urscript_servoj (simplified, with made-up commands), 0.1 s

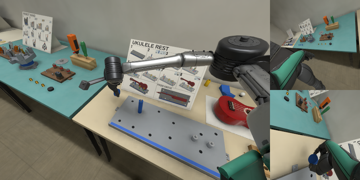R joints 103 36 -103 109 -130 77 -108, 534 -88 97, 3 -21 -98, 100 10 1, 21, tips 15 21 124, 15 68 125, 7 45 63, -10 42 56, -22 42 51. L joints 4 90 36 109 89 -85 19, 448 419 325, 0 -1 -100, -100 0 0, 96, tips 15 12 123, 21 -106 124, 4 -106 125, -13 -107 122, -28 -104 102. Torso joints 239. Base. Head -20 36. Camera 139 -30 474, 68 -28 -68, -34 -94 4
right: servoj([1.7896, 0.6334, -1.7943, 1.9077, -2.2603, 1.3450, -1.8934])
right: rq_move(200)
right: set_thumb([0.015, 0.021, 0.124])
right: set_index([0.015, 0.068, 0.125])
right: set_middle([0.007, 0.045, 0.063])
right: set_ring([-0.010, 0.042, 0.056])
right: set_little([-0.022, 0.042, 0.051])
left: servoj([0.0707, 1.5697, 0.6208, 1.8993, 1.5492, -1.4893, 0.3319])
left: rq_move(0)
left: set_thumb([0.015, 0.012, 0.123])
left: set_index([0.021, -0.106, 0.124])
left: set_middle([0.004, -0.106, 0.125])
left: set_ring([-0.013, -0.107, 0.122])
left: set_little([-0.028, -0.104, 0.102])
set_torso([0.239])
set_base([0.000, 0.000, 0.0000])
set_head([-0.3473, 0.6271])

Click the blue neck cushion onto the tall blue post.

right: servoj([1.7707, 0.7959, -1.7499, 2.0124, -2.2287, 1.2328, -1.8716])
right: rq_move(240)
right: set_thumb([0.016, 0.038, 0.120])
right: set_index([0.017, 0.052, 0.121])
left: servoj([0.0708, 1.5697, 0.6210, 1.8997, 1.5483, -1.4899, 0.3318])
set_base([0.000, 0.000, 0.0006])
